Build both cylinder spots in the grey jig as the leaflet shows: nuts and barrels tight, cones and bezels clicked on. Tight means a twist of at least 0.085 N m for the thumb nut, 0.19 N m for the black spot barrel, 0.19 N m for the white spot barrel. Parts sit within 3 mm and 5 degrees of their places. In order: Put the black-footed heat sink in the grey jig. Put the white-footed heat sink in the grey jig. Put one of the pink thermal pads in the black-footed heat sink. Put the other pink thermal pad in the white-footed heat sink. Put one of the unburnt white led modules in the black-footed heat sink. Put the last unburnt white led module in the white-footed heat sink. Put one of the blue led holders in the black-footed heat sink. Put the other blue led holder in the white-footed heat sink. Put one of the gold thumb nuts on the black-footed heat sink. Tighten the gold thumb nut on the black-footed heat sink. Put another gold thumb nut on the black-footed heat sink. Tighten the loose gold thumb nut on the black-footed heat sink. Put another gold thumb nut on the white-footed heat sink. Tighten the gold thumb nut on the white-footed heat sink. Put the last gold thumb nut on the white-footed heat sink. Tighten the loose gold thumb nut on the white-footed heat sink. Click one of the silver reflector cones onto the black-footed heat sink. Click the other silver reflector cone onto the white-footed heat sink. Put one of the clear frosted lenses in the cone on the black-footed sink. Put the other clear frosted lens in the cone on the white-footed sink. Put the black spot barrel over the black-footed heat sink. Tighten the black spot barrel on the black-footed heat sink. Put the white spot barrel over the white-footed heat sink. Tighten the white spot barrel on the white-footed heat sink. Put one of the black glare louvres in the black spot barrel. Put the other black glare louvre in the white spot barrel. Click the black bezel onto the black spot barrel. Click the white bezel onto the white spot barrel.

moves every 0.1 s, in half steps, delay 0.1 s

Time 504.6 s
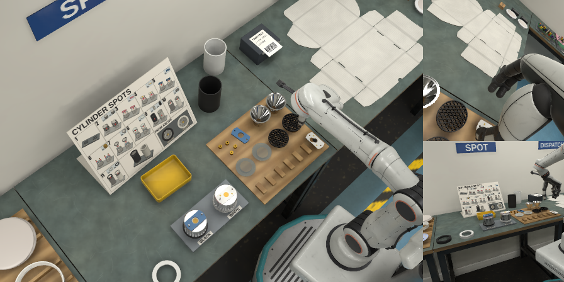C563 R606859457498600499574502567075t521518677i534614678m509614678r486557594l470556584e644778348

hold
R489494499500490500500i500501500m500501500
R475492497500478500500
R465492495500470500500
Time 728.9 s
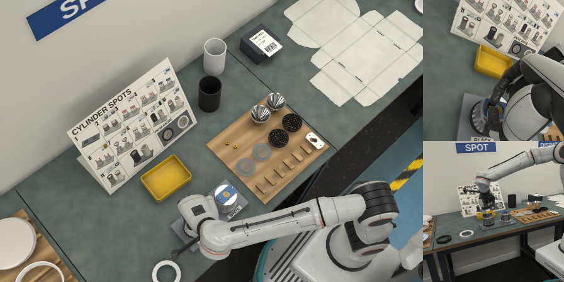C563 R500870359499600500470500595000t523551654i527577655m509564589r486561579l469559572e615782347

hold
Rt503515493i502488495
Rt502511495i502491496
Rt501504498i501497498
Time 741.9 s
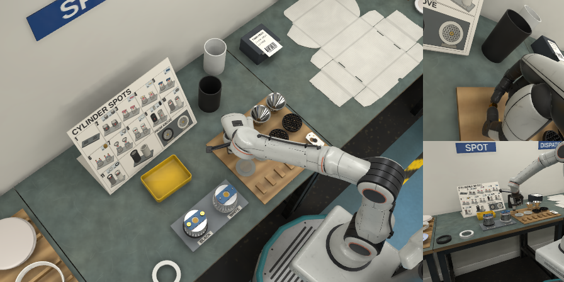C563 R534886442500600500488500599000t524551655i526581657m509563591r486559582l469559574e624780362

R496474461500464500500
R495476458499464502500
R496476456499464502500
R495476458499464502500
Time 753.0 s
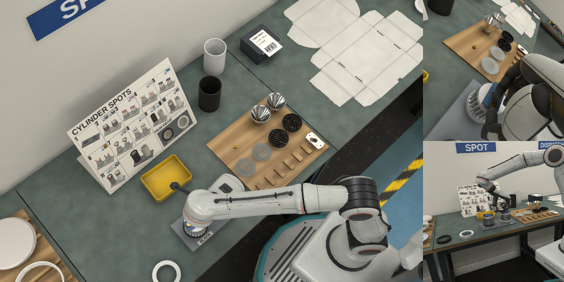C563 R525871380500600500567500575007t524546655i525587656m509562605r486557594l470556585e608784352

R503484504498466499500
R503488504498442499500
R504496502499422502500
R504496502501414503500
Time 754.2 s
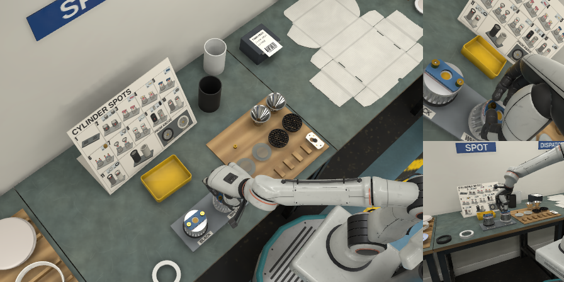C563 R525869382502600499425502566007t524546655i525587656m509562605r486557594l470556585e651778351

R501498503500454504500
R501498503498456504500
R501498503498458504500
R500498504499460502500
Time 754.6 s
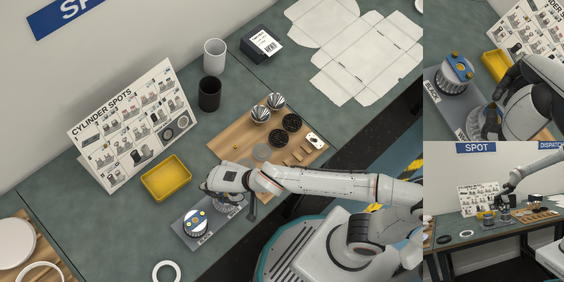C563 R525869381501600500407501536007t524546655i525587656m509562605r486557594l470556585e654779349

R500498504499460502500
R499500502497458501500
R499500502497456501500
R499498502498456499500
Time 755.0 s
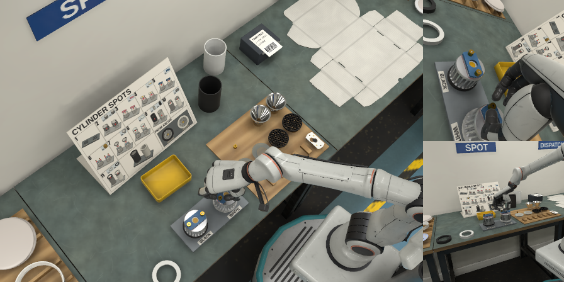C563 R525869381500600500400500504007t524546655i525587656m509562605r486557594l470556585e651778348

R499498502498458499500
R500504500497464501500
R500508500499474502500
R500504500499486502500
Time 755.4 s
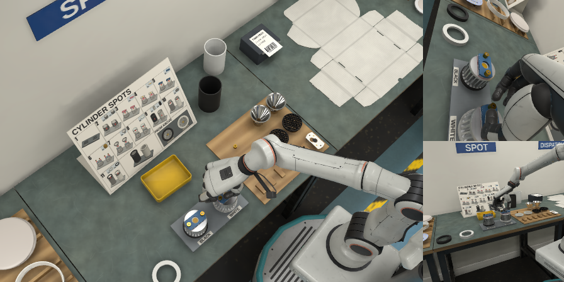C563 R524869381500600501403500474007t524546655i525587656m509562605r486557594l470556585e645778350

R502500501
hold
Rt500504500i500497500
Rt500505500i500495500
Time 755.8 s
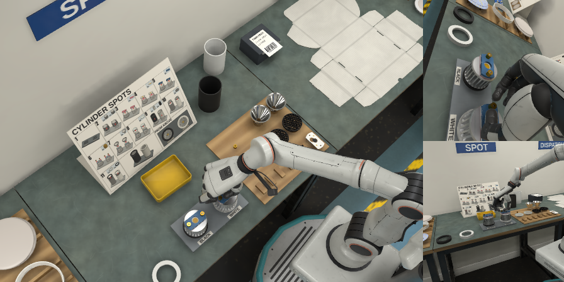C563 R524870381499600500404499471007t524546655i525587657m509562605r486557594l470556585e643778351

Rt500505500i500495500
Rt500503500i501495500
Rt500498500i501495500
Ri501495500
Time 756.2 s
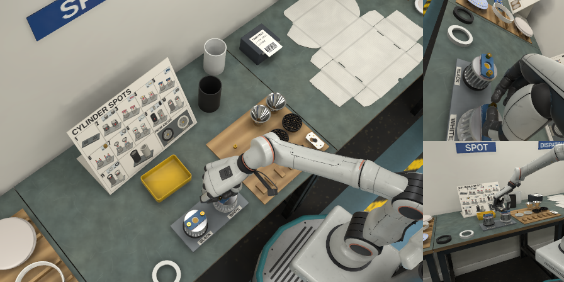C563 R524870381499600500404499471000t524551655i526582657m509562605r486557594l470556585e643778351

Rt500502498i500498498r499500499l500500499
Rt501507497i501496496m500500496r500500496l501500496
Rt501510496i501493495
Rt501508497m500500495r500500496l501501496
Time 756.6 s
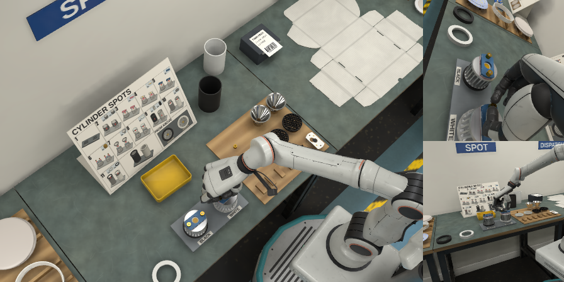C563 R524870381499600500404499471000t525551654i526580656m509562603r486557591l470556582e643778351

Ri501492497m500500495r500500496l501501496
Rr500500496
Rt501508497m500500496r500501496l500501497
Rm500500496r500501496l500501497
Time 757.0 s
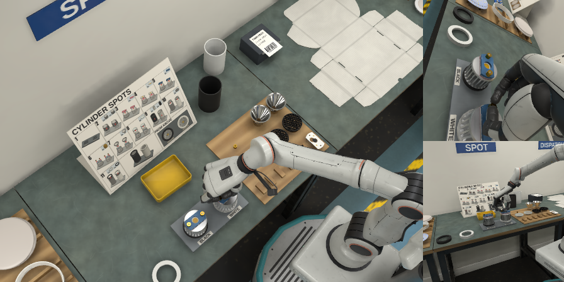C563 R524870381499600500404499471000t525552654i526580656m509562597r486557586l470557578e643778351

hold
R502500501500504500500m500500496r499501496l500501497
R502500501500522500500
R504500502500540500500m500501497r499502498l500501498
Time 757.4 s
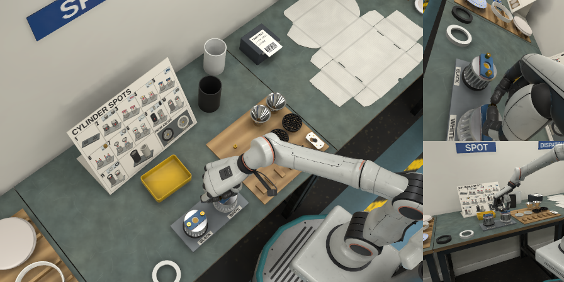C563 R524870381500600500403500474000t525552654i526580656m509562592r486558582l470558574e643778351

R504500500500548500500
R504502500502546501500m500502498r500502499l500501499
R504500500502544501500
R504500500500540500500r500502499
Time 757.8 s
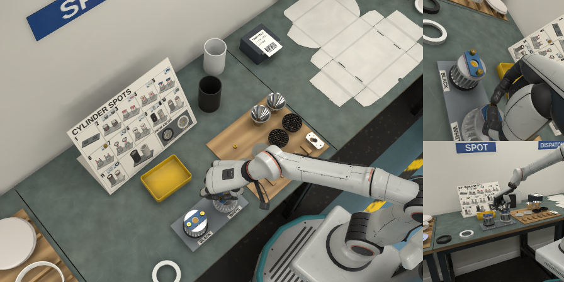C563 R525870382500600500400500509000t524552654i526580656m509564589r486560580l469560573e650778348

R503502499502540501500
R503502499502540501500
R503500499500540500500
R503500499500540500500
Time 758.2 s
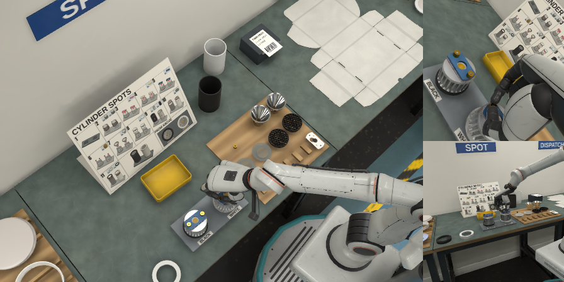C563 R525870382499600499408500539000t524552654i526580656m509564589r486561580l469560572e654779348

R503502499503542499500
R503502499501548498500
R503502499501558498500
R503502499501566498500
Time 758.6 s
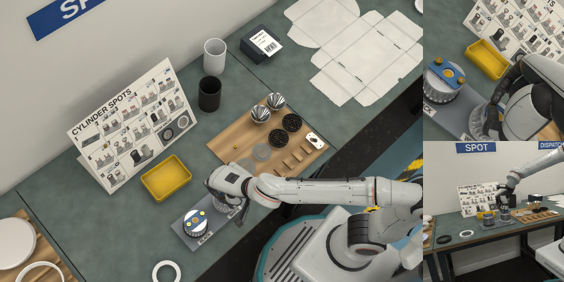C563 R525870382499600499428500569000t524552654i526580656m509564589r486561580l469560572e653778350

R503502499501574498500
R501502498501580498500
R501502498502584496500
R501502498500584496500
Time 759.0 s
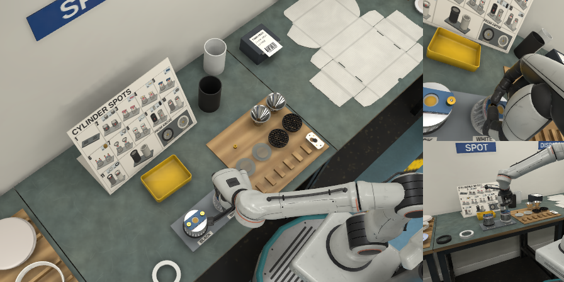C563 R526870381498600500477500597000t524552654i526580657m509564589r486561580l469560572e642778352

R501502498500586496500
R501500498499584497500
R499500497499584497500
R499502497497582496500
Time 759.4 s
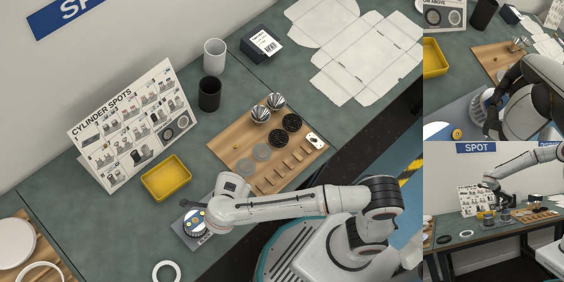C563 R526870381498600501541500591000t524552654i526580657m509564589r486561580l469560572e621780351

R501502498497552496500t501509496i502491495
Rt501507497i501493497
Rt500503499i500497499
Rt500499500i500501500
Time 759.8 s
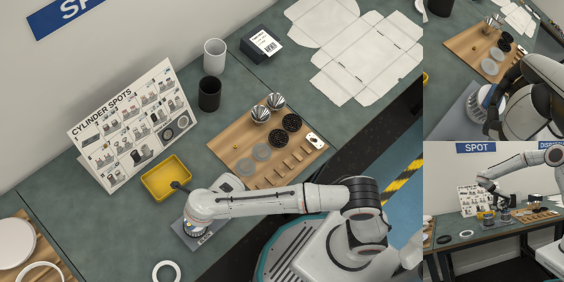C563 R525870380499600500567501574000t524552654i526580657m509564589r486561580l469560572e609784352

Ri500501500
R503500499500502500500t500498500i500502500
R503500499t500497500i499502500
R502500501500500500500t500495500i499505499m500499502r500499501l500499501
Ri499505499m500499507r500496504l501497504
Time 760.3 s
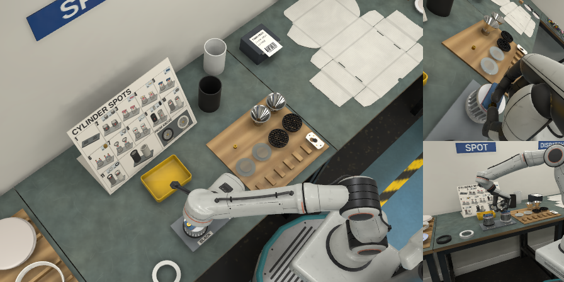C563 R525870380499600500567500574003t524550654i526583657m509564589r486561580l469560572e608784352

Rm500497510r500497509l502496506
Ri500501500m500498510l500499506
Rm500500508r500500504l500499504
R503498499m500500503r500500503
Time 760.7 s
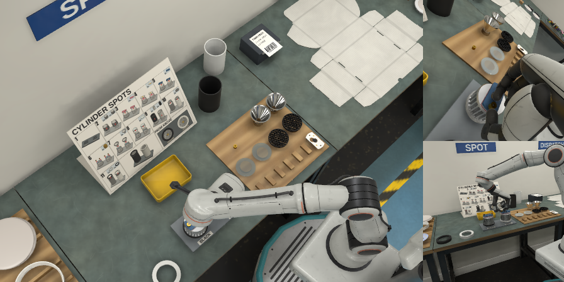C563 R525870380500600500567500574008t524546654i525588656m509561599r486557588l469556579e608784352

Rm500500503r500500503l501500502
Rm500500502r500500503l501500502
Rm500501502r500500503l501500502
R502498501500498500500l500500503
